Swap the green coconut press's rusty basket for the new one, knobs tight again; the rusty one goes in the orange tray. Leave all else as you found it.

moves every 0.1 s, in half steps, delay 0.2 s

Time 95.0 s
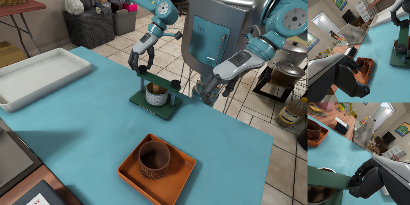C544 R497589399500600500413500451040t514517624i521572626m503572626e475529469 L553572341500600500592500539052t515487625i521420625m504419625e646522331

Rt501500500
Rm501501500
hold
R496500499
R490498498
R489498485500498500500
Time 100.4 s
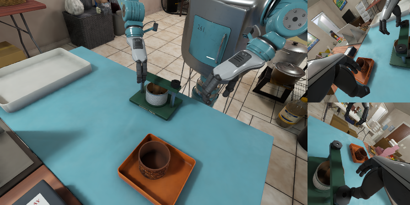C544 R494589388500600500520500402047t511517624i521579625m504579626e471528482 L553572341500600500592500539052t515487625i521420625m504419625e646521331

R526500534500488500500
R536500522502488500500t505498500
R543500509502488500500t505500500
R541500490500488500500t503503500e502494478
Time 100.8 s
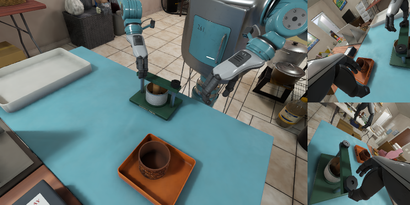C544 R497590395500600500528500404054t513511625i521579625m504579626e470528487 L553572341500600500592500539052t515487625i521420625m504419625e646521331

R533500476500488500500t500504500
R521500466500488500500t499506500
R508500461500488498500
R489500463500488500500t497507499
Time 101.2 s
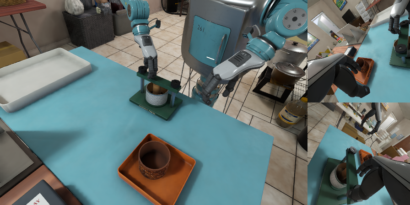C544 R505590394500600500537501407054t517510625i521579625m504579626e471528481 L553572341500600500592500539052t515487625i521420625m504419625e646522331

R473500470500488500500t495505499
R462502484498488500500t493502499
R459504500498488500500t493499500
R461504519500488500500t494496500
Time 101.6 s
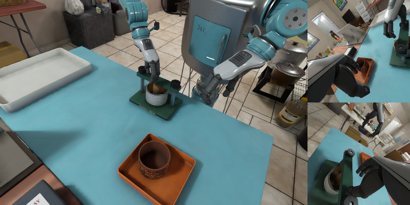C544 R504589387500600500545500410044t518520624i521579625m504579626e472530476 L553572341500600500592500539052t515487625i521420625m504419625e646522331

R469504532500488500500t497493501
R485504542500488500500t500492501
R501502543500488500500t502492501e493496535
R519500539500488500500t504493501
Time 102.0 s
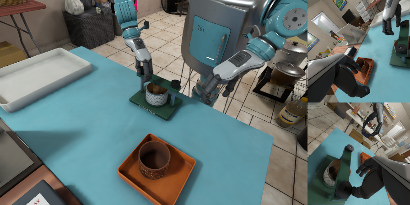C544 R497590391500600500552500415044t510520624i521579625m504579626e471533481 L553572341500600500592500539052t515487625i521420625m504419625e646522331

R532500531500488500500t507496501
R541500517502488500500t507499501
R540500506502488500500t507502500
R518500512t508505500
